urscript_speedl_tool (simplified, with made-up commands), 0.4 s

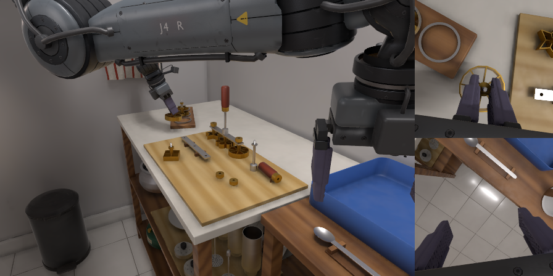R 179 180 266, 9 99 13, 96 -5 -27, 94. L -145 313 1062, 38 91 17, 41 0 -91, 17. Base. Camera 417, -1 38 92, 100 3 0

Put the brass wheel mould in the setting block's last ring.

right: speedl(in_tool([0.000, 0.000, 0.000, 0.00, 0.00, 0.00]), a=5)
right: rq_move(0)
left: speedl(in_tool([0.130, -0.194, 0.062, 0.49, 0.16, -0.95]), a=5)
left: rq_move(254)
set_base([0.000, 0.000, 0.000])
